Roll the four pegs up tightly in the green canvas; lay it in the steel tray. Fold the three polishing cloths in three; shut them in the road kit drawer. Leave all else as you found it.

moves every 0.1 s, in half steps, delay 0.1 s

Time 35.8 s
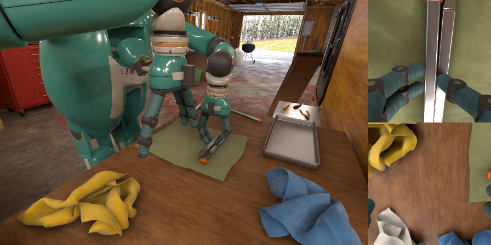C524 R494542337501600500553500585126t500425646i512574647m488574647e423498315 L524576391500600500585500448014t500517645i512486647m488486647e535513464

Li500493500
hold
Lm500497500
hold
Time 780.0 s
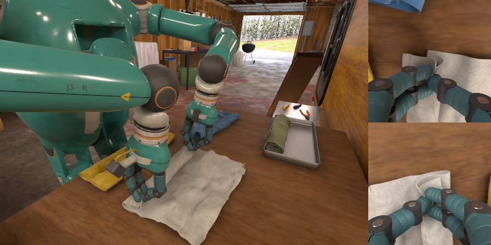C524 R481576329485599509417483553000t500494645i512503646m488503646e425503289 L508577381486598510583518447000t500506644i512496646m488498645e533500445

hold
hold
R500502500 L503502498
L509502496
R502504499 L511504494
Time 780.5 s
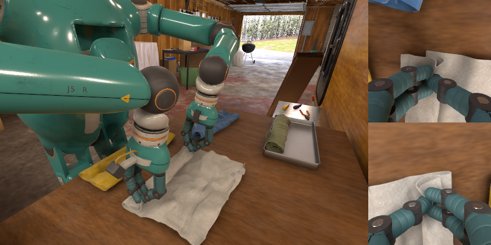C524 R481576329486599509417483553000t500494645i512503646m488503646e424503290 L509577381486598510583517447000t500505644i512496646m488498645e533500445

R502504499 L508504494499500498500
R502506499498500497500 L506506495498500497500
R500506500496500495500 L506506498496500495500
L503506498
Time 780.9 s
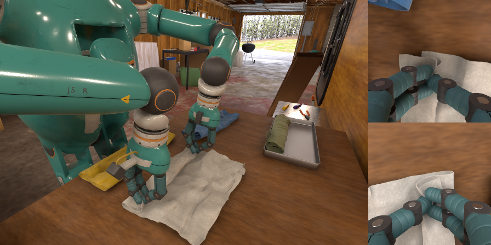C524 R481576329487599508417485553000t500494645i512503646m488503646e424504290 L511578380487599509583516447000t500505644i512496646m488498645e533500445

L502502499499500498500
hold
R502500499
Rt500528482i500479488 Li500520488
R502500499t500520488i500487492m500486492 L502500499t500483489i500513492m500512493
R503502498t500504496i500501498m500500498 L504500499t500498497i500500498m500498499
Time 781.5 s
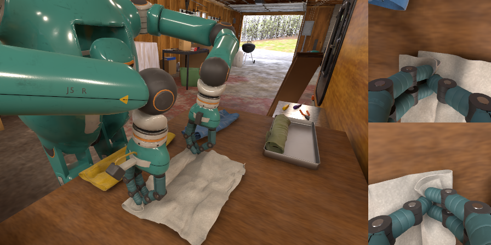C524 R481577329488599507416486553000t500494645i512503646m488503646e424504290 L511578379488599508584514447000t500505644i512496646m488498645e533500445

R505502496t500491499i500511500m500510500 L505500496t500509501i500490500m500488501
R506500495t500495501i500506501m500506501 L506500495t500507502i500493501m500491502
R508500497t500487501i500514501m500514501 L506500495t500514503i500487502m500486502
R506500498t500494501i500507501m500507501 L505500496t500507501i500494501m500493501
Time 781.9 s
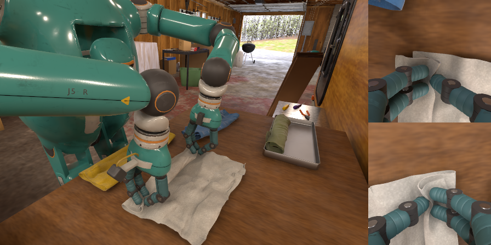C524 R482577328488599507417486553000t500491644i512508645m488508645e425504290 L512578379488599508584514447001t500509644i512491645m488492645e533501445

R505500496t500491500i500510500m500509500 L505500496t500508500i500492500m500491500
R505500496t500496500i500504500m500504500 L506500495t500503500i500497500m500497500
R506500498t500494500i500506500m500506500 L506500495t500505500i500494500m500494500
R506500498 L505500496m500496500
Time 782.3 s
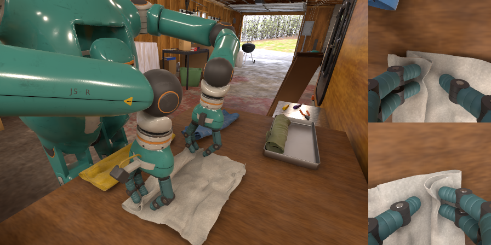C524 R483577328488599507417486553021t500481645i512518646m488518646e425504290 L513578378488599508584514447021t500520646i512482646m488482647e533501444

R505500496 L503500498
hold
L502502499
hold
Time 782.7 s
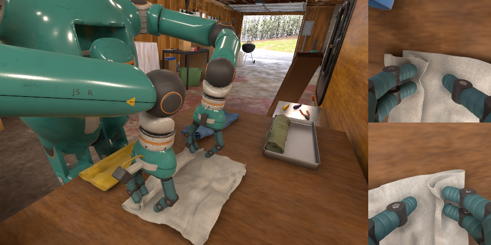C524 R484577327488599507416486553029t500476645i512523647m488523646e426504290 L514578377488599508584514447029t500523646i512477646m488477647e533501444

hold
hold
R500488500496500491500t500498500i500502500m500502500 L498486501495500494500t500502500i500498500m500498500
R498476501491500484500 L498472501491500484500
R497472502488500481500t500498500 L497468502488500481500t500502500
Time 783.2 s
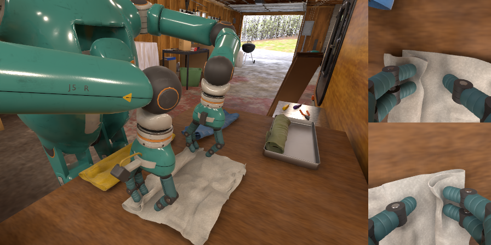C524 R485575327492600505416491553032t500475645i512524647m488524646e425503290 L514577377492600505584510447031t500525646i512476647m488476647e533500444

R495476506487500480500 L494476505488500481500
R490480513487500480500 L483482508487500480500
R483484521488500481500 L473484511487500480500e504482509
R476490528488500481500 L464488515488500481500e502486503
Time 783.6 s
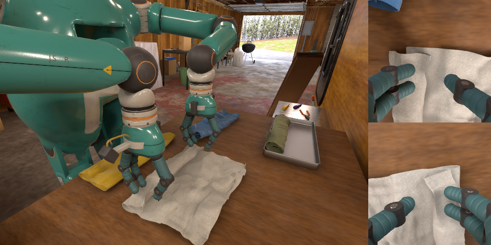C524 R483570329507600495416508553034t500474645i512525647m488525647e420500287 L512572378507600496584492446034t500526646i512475647m488475647e534495448

R474492532489500483500 L461492517489500483500
R477494530490500487500e500498500 L464494515492500486500
R483494523493500490500 L471496512494500489500
R491496512 L485498507496500495500
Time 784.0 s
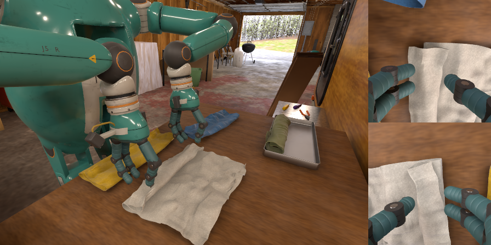C524 R478568335519597487418523552034t500474645i512525647m488525647e419500287 L504569381519597488582477448034t500526646i512475647m488475647e535494448

hold
R500500500500500500500
hold
hold
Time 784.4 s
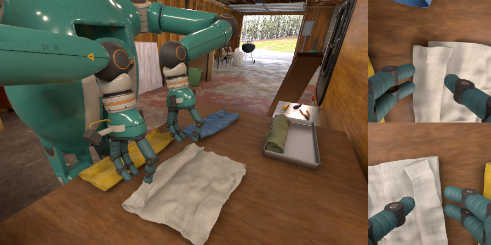C524 R478568336520597487418524552034t500474645i512525647m488525647e419500287 L503569382520597487582476448034t500526646i512475647m488475647e534494447

R498502501 L491502492
R500504503 L482504483
R500506503 L476508475
R500506503 L474510469
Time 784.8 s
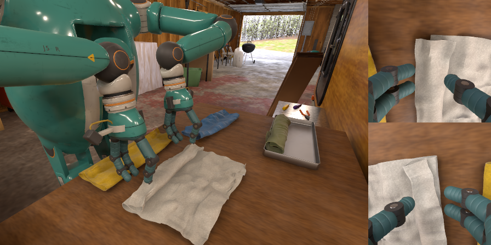C524 R477568336520597487418524552034t500474645i512525647m488525647e419500287 L501570380520597487582476448034t500526646i512475647m488475647e534495445

R498508504502500499500 L470510467
R500508503 L471510469
R500510503 L476512468
R500512503 L480514470
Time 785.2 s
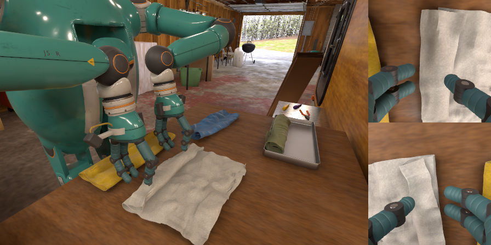C524 R477570337521597487418524552034t500474645i512525647m488525647e419501287 L495572373520597487582476448034t500526646i512475647m488475647e531498436

R501516502 L482516473
R501518502 L485518474e485508471
R501516502 L489518478
R501512502 L492512483
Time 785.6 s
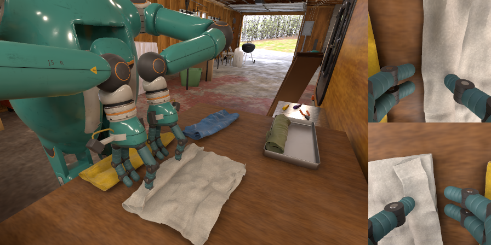C524 R477574337520597487418524552034t500474645i512525647m488525647e419503288 L491576367520597487582476448034t500526646i512475647m488475647e527501429

R501508502
L499502498
hold
hold
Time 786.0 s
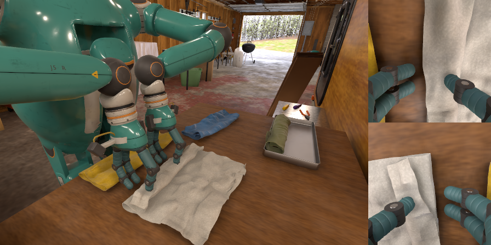C524 R478575337520597487418524552034t500474645i512525647m488525647e419505288 L491577365520597487582476448034t500526646i512475647m488475647e526502427

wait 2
R505500496 L508500497
R510500493 L514500492
R516498491 L517500489
R517498489 L517500489
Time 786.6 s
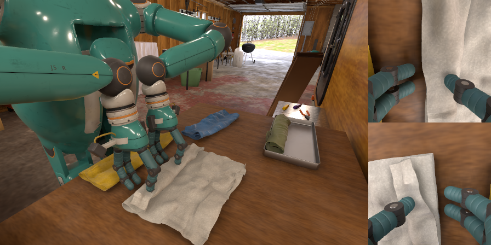C524 R479575337520597487418524552034t500474645i512525647m488525647e419504288 L492577364520597487582476448034t500526646i512475647m488475647e526502427

R514496492 L517496492
R512494493 L518492497
R511494492 L517488499
R510494493 L517488502
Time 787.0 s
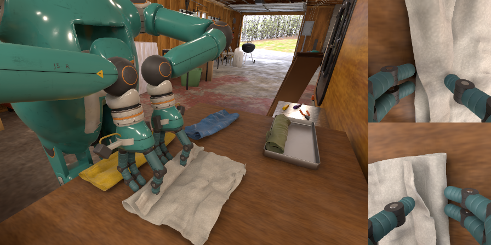C524 R481574335520597487418524552034t500474645i512525647m488525647e420503288 L495577363520597487582476448034t500526646i512475647m488475647e527501428

R510492493 L518488504
R510492493 L519490505
R508494494 L518492507
R505494496 L512494506
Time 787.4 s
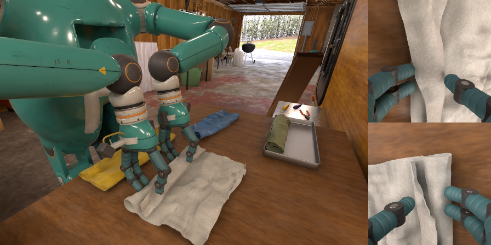C524 R484573333520597487418524552034t500474645i512525647m488525647e421502288 L500574364520597487582476448034t500526646i512475647m488475647e528499431

R503496498 L506496505
hold
hold
hold
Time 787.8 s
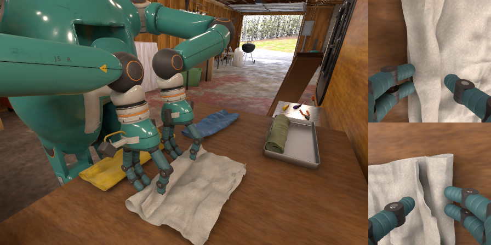C524 R485572333520597487418524552034t500474645i512525647m488525647e421502288 L501573364520597487582476448034t500526646i512475647m488475647e529498432

hold
R498500497 L495502494
R494500492 L488502487
R492500486 L483500481
R493498485 L481500479
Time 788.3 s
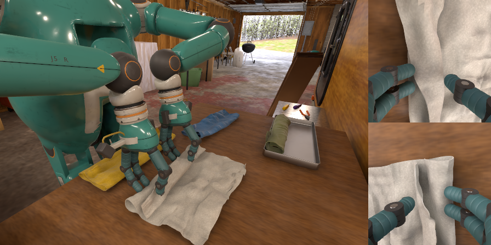C524 R484572332520597487418524552034t500474645i512525647m488525647e420501287 L500573363520597487582476448034t500526646i512475647m488475647e528499431

R496498485 L482500476
R498500487 L483500475
R501500484 L489500476
R503500485 L493500478
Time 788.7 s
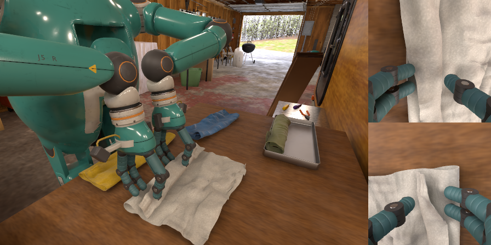C524 R483572328520597487418524552034t500474645i512525647m488525647e417500286 L496573357520597487582476448034t500526646i512475647m488475647e526500425

R509500488 L504500482
R514500489 L512500486
R519500488 L520498487
R520498490 L523498485
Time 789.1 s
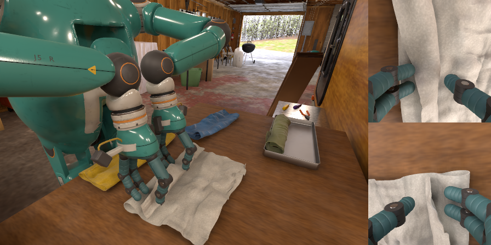C524 R485572325520597487418524552034t500474645i512525647m488525647e417500286 L497573354520597487582476448034t500526646i512475647m488475647e524500422

R520498490 L523498487
R519500488 L521498494
R519504488 L522498506
R518504491 L524498515
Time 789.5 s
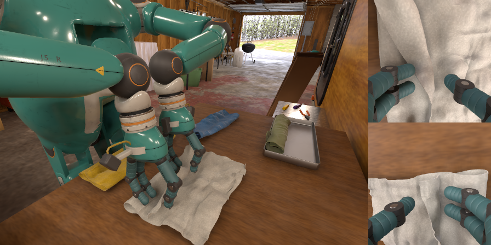C524 R489571323520597487418524552034t500474645i512525647m488525647e419499287 L501573352520597487582476448034t500526646i512475647m488475647e524499423

R516504495 L522498519
R514504495 L518498517e512490516
L509498508
hold
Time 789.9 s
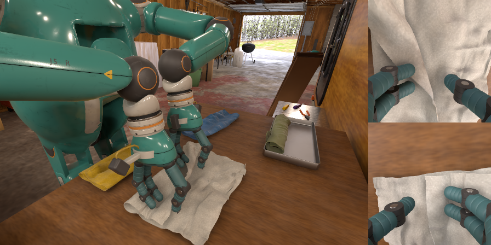C524 R493572322520597487418524552034t500474645i512525647m488525647e421500287 L506573355520597487582476448034t500526646i512475647m488475647e527498427

hold
R500500500
hold
L500500503
L494486512
L489474521
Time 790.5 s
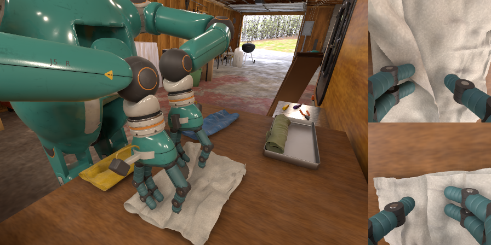C524 R493572322520597487418524552034t500474645i512525647m488525647e421500287 L506572355520597487582476448034t500526646i512475647m488475647e527497427

L489480528
L489492536
L493498540
L496500544
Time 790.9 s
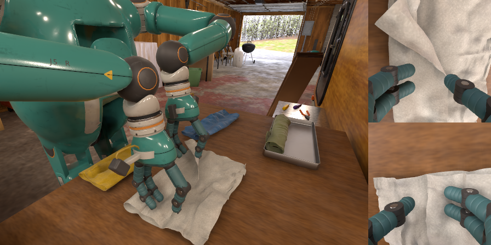C524 R493572322520597487418524552034t500474645i512525647m488525647e421500287 L504568361520597487582476448034t500526646i512475647m488475647e529495431

L495500546
L494500545
L496500544
L496504544
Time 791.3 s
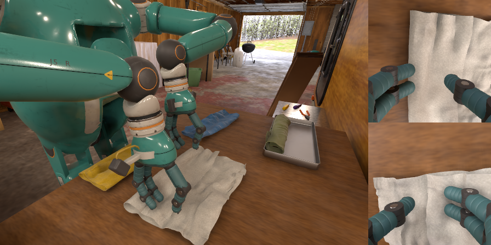C524 R493572322520597487418524552034t500474645i512525647m488525647e421500287 L503568371520597487582476448034t500526646i512475647m488475647e532495438

L496510541
L495516536
L497512522
hold
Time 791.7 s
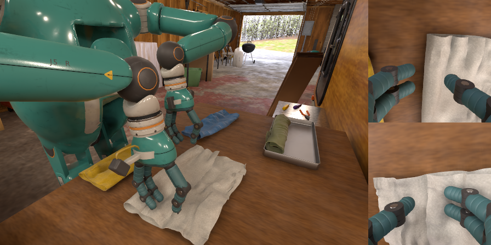C524 R493572322520597487418524552034t500474645i512525647m488525647e421500287 L502570380520597487582476448034t500526646i512475647m488475647e534496445

hold
hold
R505494496502500503500t500503500i500498500m500498500 L515492493501500502500t500497499i500502499m500502499e501486502
R509488496503500508500t500512497i500491498m500491498 L531486484504500505500t500489497i500508498m500508498e502478503
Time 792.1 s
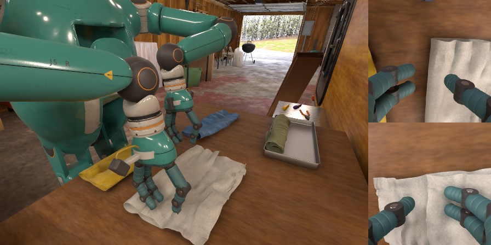C524 R493572322520597488418524552034t500474645i512525647m488525647e421500287 L502571381520597487582476448034t500526646i512475647m488475647e534496446

R514482492504500509500t500503499i500497499m500498499 L544484479506500511500t500497499i500502500m500502500e504478505
R516482491507500510500t500512496i500490497m500490497 L552484476507500512500t500489497i500508498m500508498
R518484491508500511500t500497501i500501501m500501501 L557484472507500512500t500503501i500499501m500499501
R520486490507500512500t500497502i500501502m500501502 L558488471507500510500t500498500i500502500m500502500
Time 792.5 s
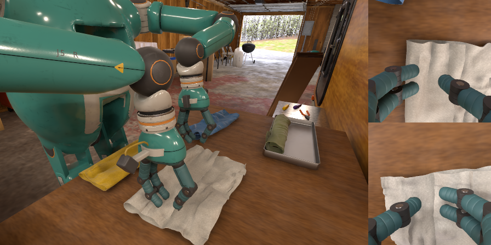C524 R495569320514599491417517553020t500482644i512519645m488519645e423498288 L510568377514599491583483447022t500519644i512480645m488480646e535492447

R522494489506500511500i500503502m500503502 L557496472507500510500t500505502i500498501m500498501
R523498487504500509500 L557502472506500511500i500499501m500499501
R526498488506500508500 L558506471504500509500
R526500488506500508500 L557510472506500508500
